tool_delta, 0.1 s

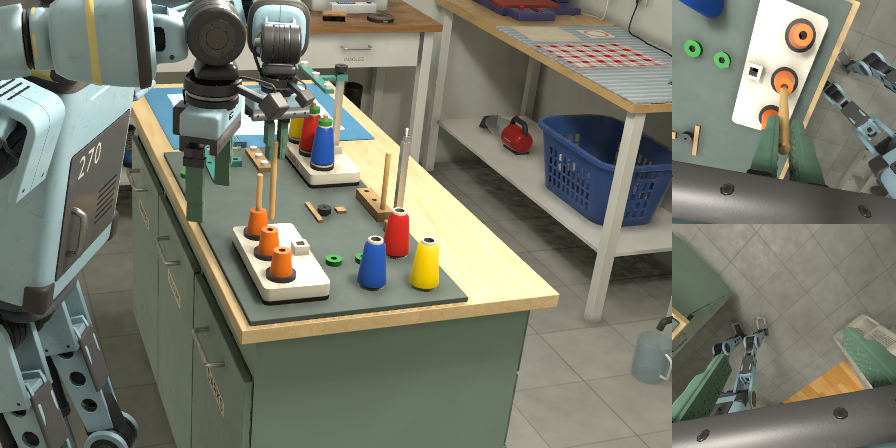R -121 504 1143, 0 100 0, -17 0 -99, 110. L -63 673 1732, 0 100 0, -91 0 -42, 11. Base. Camera 936, 3 42 91, 100 -8 0

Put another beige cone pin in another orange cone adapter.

R500500500 L500500503500500500489 B500500500
